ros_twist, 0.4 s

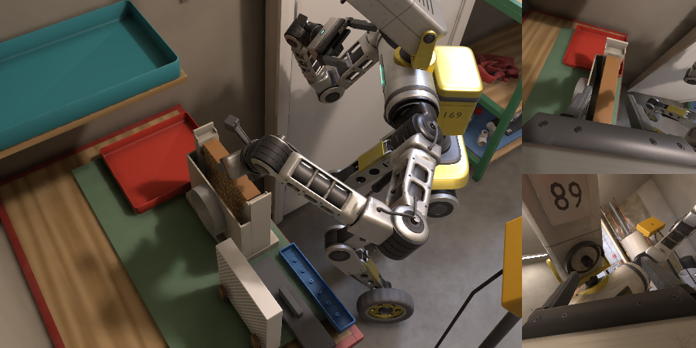R 182 -4 355, -69 63 35, 55 77 -32, 110. L 462 307 272, 40 -54 -74, -81 -59 0, 60. Base. Camera 362 1078 1197, 3 -62 -78, -100 -5 0

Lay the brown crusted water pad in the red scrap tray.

right_twist: {linear: {x: 0.000, y: 0.000, z: 0.000}, angular: {x: 0.00, y: 0.00, z: 0.00}}
right_gripper: {position: 0.110}
left_twist: {linear: {x: 0.024, y: -0.029, z: -0.098}, angular: {x: 0.02, y: 0.02, z: 0.00}}
left_gripper: {position: 0.060}
cmd_vel: {linear: {x: 0.000, y: 0.000}, angular: {z: 0.000}}
